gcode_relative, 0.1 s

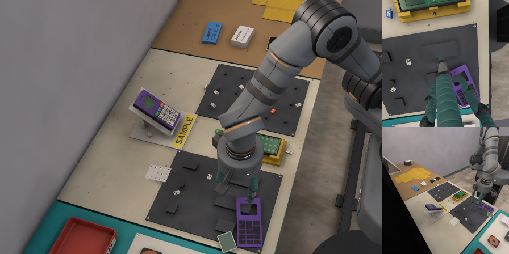R 433 116 836, 4 -11 -99, -84 -55 3, 63. Camera 265 735 1830, 27 -59 -76, -94 -34 -7

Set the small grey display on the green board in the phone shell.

G91 G1 X-0.9 Y24.3 Z-2.9 A-0.9 B-0.2 C0.6 S62.8
